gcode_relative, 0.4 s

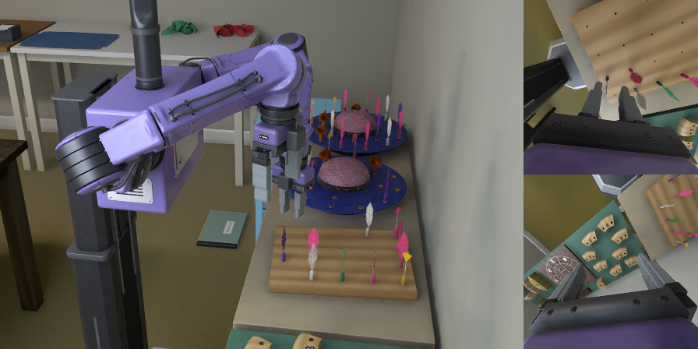R 402 -332 439, 0 0 -100, 39 92 0, 94. L 386 38 169, 0 1 -100, 90 -43 0, 32. Base. Camera 547 -1324 965, -15 88 -45, 98 17 0

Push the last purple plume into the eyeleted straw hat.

T2 G91 G1 X-8.2 Y-9.3 Z-11.1 A-0.1 B-0.5 C0.4 S32.0
